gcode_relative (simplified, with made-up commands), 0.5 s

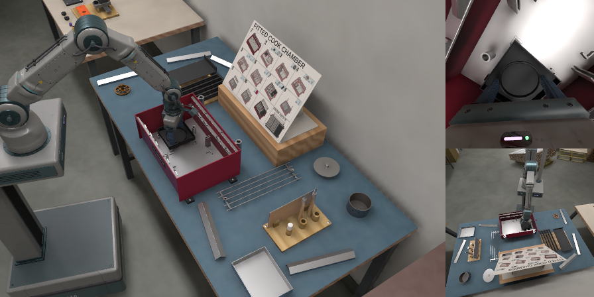R 596 33 51, 0 0 -100, -46 -89 0, 87. Base. Camera 528 -1167 1252, 14 66 -74, 98 -22 0

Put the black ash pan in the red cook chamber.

G91 G1 X1.6 Y-1.0 Z-17.3 A0.0 B0.0 C0.0 S77.4
